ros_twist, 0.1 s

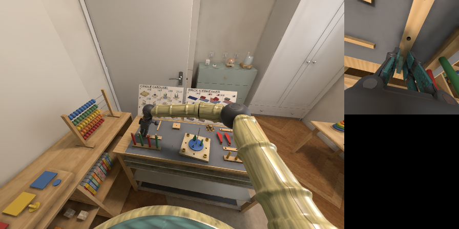R 656 405 51, -4 31 -95, -99 -12 0, 19. Base. Camera 133 24 701, 76 22 -61, 28 -96 0

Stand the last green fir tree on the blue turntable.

twist: {linear: {x: -0.001, y: 0.000, z: -0.005}, angular: {x: 0.00, y: 0.00, z: 0.00}}
gripper: {position: 0.000}
cmd_vel: {linear: {x: 0.000, y: 0.000}, angular: {z: 0.00}}
